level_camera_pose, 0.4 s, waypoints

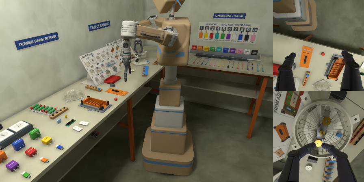R 0 601 2154, 0 100 0, 100 0 -6, 15, tips 0 -16 146, 0 16 146. L -85 538 1306, -1 100 0, -19 0 -98, 126, tips 0 75 146, 0 -74 147. Base. Camera 1587, -2 46 89, 100 4 0
R500650789500600500600500494015t500500500i500500500 L479635577499600500481500402126t500500500i500500500 B500500500

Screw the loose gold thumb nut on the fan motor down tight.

R500650789500600500584500554006t500503500i500496500
